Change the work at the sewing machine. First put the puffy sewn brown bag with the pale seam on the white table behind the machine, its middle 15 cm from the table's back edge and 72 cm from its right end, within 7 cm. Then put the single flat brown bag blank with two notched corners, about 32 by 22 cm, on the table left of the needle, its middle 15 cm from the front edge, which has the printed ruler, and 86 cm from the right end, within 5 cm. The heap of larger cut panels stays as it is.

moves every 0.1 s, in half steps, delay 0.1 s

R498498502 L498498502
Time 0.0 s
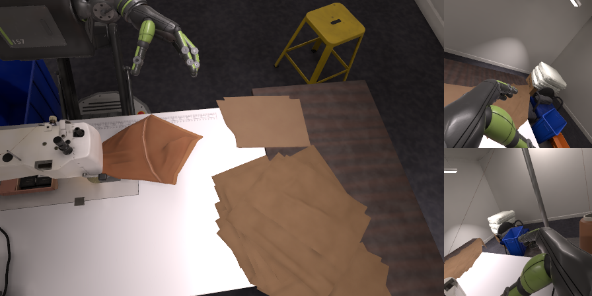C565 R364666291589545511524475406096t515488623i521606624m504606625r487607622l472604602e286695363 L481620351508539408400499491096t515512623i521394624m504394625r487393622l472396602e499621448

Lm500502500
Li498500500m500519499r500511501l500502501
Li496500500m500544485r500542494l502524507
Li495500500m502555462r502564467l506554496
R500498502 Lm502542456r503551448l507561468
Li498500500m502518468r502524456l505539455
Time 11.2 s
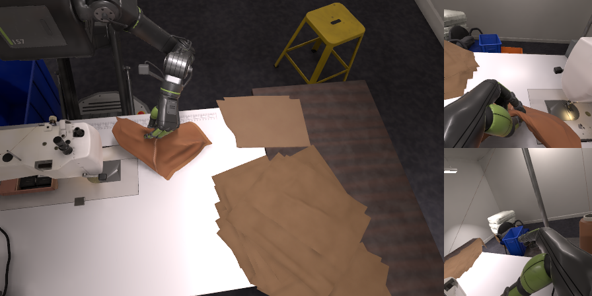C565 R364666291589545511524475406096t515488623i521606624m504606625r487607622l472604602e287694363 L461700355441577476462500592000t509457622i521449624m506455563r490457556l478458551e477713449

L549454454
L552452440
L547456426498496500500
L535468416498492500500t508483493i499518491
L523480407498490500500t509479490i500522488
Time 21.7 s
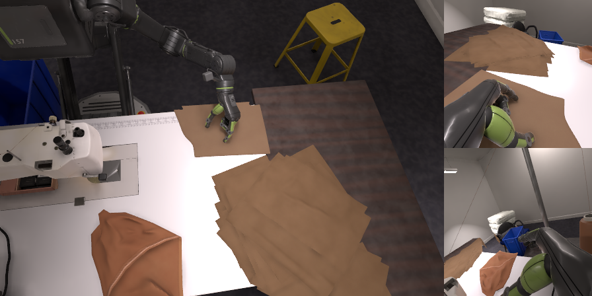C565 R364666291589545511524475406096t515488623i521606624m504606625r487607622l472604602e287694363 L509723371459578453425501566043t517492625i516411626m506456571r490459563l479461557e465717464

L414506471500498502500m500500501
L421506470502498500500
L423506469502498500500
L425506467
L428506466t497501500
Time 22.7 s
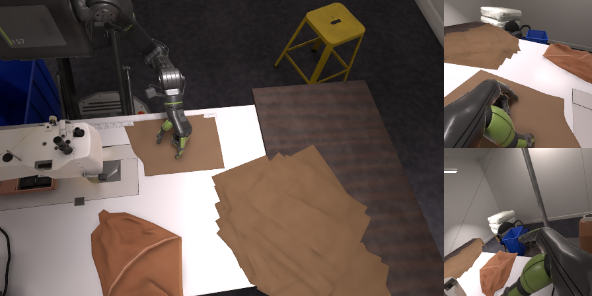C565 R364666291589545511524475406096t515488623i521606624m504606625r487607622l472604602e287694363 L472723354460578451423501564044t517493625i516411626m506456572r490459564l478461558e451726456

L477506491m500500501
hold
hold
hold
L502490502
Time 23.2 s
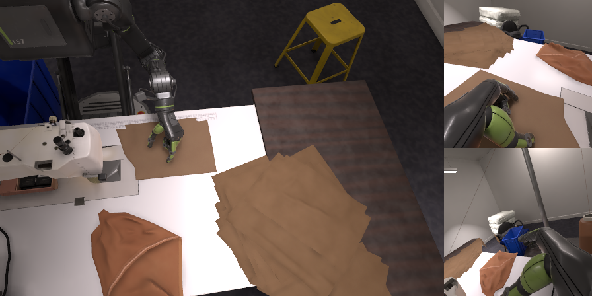C565 R364666291589545511524475406096t515488623i521606624m504606625r487607622l472604602e287694363 L467723352460578451423501564044t517493625i516411626m506456573r490459564l478461558e448727453

L503472503
L511450507
L524436513498502502500t500503500i500499500m500500501r500500502l501500501
L544434524498506502500
L561436532498510502500t500502500l500500501
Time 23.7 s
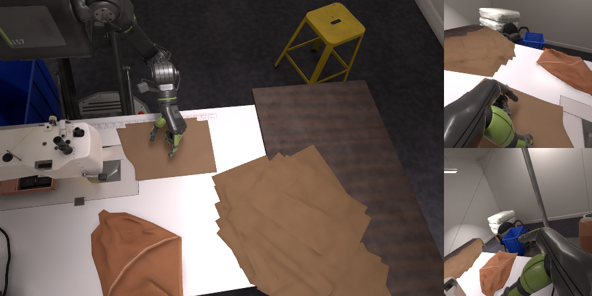C565 R364666291589545511524475406096t515488623i521606624m504606625r487607622l472604602e287694363 L472711354459577452424500565046t515495625i515412626m506456574r490459566l479461559e458725450

L570438536500512502500r500501501l500500501
L572440534500512502500
L572440534498512502500
L570440536498512502500
L566444533498510502500
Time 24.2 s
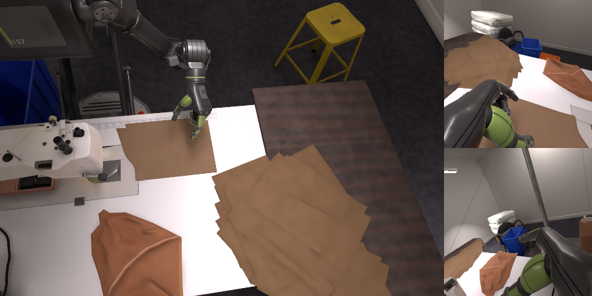C565 R364666291589545511524475406096t515488623i521606624m504606625r487607622l472604602e287694363 L489696363453576455431500573047t515496625i515411626m506456574r490460567l479461560e471717450

L561448530498508502500
L548458525498508502500
L531470517500506502500
L514484509
hold
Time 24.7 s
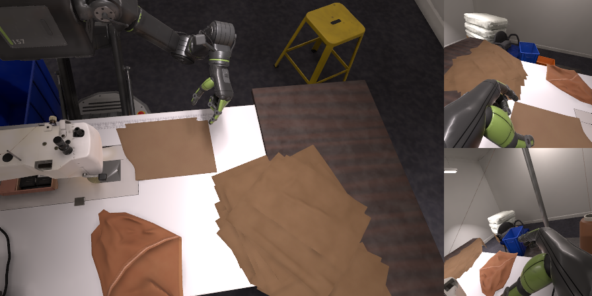C565 R365666291589545511524475406096t515488623i521606624m504606625r487607622l472604602e287695363 L502685370448574458437500577047t515496625i515411626m506456574r490460567l479461560e482708449

hold
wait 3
L498500500
hold
hold
hold
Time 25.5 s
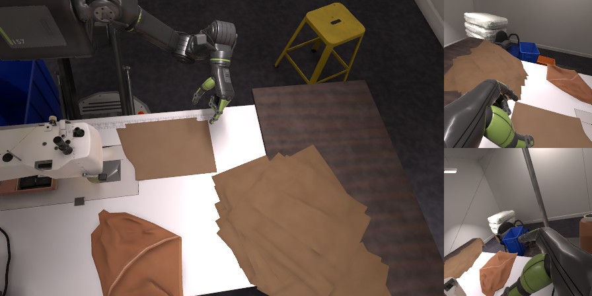C565 R364666291589545511524475406096t515488623i521606624m504606625r487607622l472604602e287694363 L502686369448574458437500577047t515496625i515411626m506456574r490460567l479461560e482708449

hold
hold
hold
hold
hold
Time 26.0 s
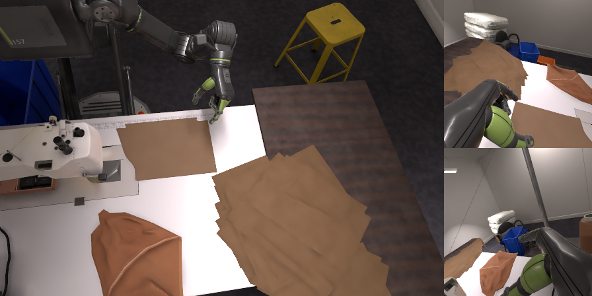C565 R364666291589545511524475406096t515488623i521606624m504606625r487607622l472604602e287694363 L502686369448574458437500577047t515496625i515411626m506456574r490460567l479461560e482708449

hold
hold
hold
hold
hold
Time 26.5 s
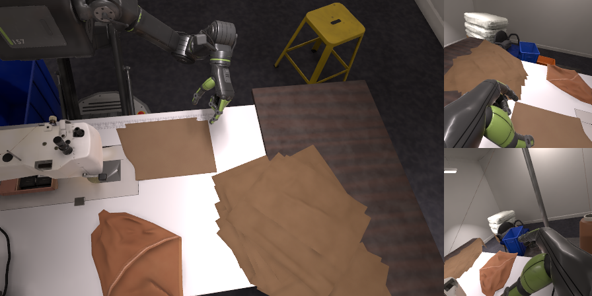C565 R364666291589545511524475406096t515488623i521606624m504606625r487607622l472604602e287694363 L502686369448574458437500577047t515496625i515411626m506456574r490460567l479461560e482708449

done
